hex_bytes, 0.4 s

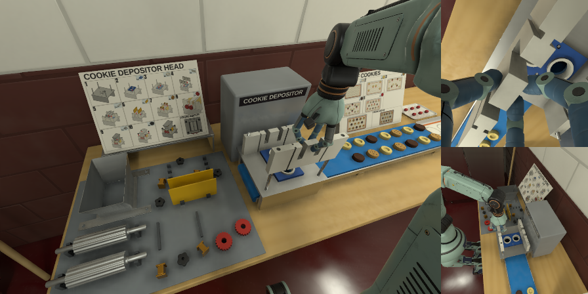R 253 368 392, 1 100 -2, -31 2 95, 18, tips 0 -22 147, 11 9 144, -13 8 144. Base. Camera 1437, 0 70 71, 100 0 0

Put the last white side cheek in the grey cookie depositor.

800804849800800800FB3800800800800800800800800800800800800
